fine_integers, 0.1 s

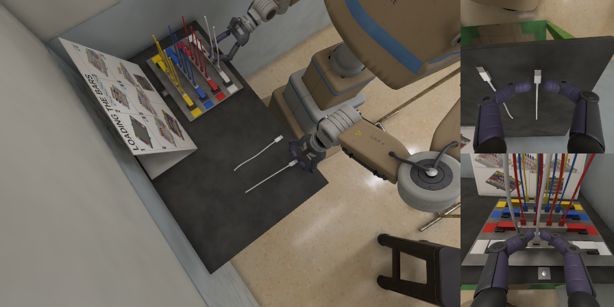R 439 -222 66, 90 15 -42, 17 -99 1, 7, tips 0 -12 145, 0 11 146. L 340 247 28, 23 3 -97, -17 99 0, 18, tips 0 18 130, 0 -17 130. Base. Camera 629 321 860, -11 -22 -97, -91 42 0
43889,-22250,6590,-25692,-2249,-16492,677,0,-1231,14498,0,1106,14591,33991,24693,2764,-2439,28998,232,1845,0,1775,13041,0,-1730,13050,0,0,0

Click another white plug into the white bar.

43949,-22137,6292,-25573,-2251,-16686,0,0,1138,13186,0,-2410,12390,34137,24807,2084,-1953,29088,258,1847,0,1855,13028,0,-1732,13042,-2,-8,-1
